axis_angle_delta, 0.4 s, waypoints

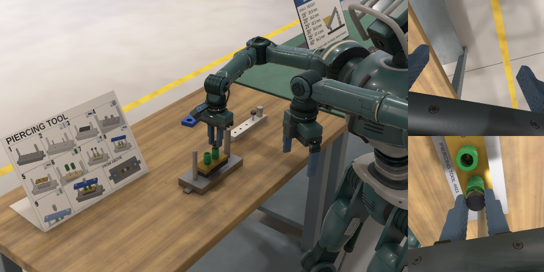R 447 -315 119, 0 0 -100, 50 -87 0, 22. L 400 116 299, 0 0 -100, 0 100 0, 110. Base. Camera 1055 1103 1052, -32 -80 -51, -93 37 0

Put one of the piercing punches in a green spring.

right position: 0.0 0.0 -0.5; rotation: -0.54 -0.84 0.02 0.1; gripper: 0.0
left position: 0.0 0.0 0.0
